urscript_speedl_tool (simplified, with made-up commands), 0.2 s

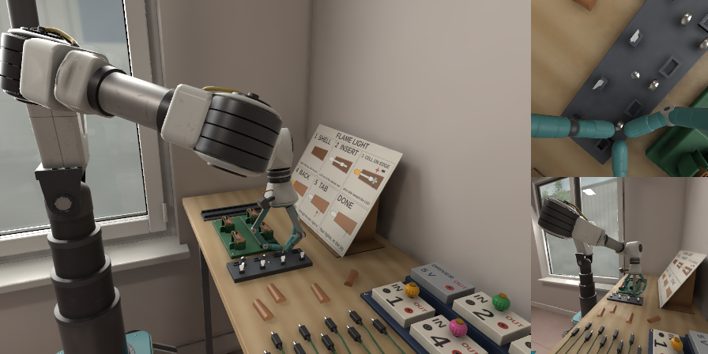R 55 490 786, 10 99 -12, -48 16 86, 12, tips 0 -12 167, 11 6 167, -11 6 167. Base. Camera 492, 0 33 95, 100 0 0

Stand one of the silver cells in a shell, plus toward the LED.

speedl(in_tool([-0.001, 0.005, 0.000, -0.01, 0.02, 0.00]), a=5)
rq_move(238)
set_thumb([0.000, 0.000, 0.000])
set_index([0.000, 0.000, 0.000])
set_middle([0.000, 0.000, 0.000])
set_base([0.000, 0.000, 0.00])
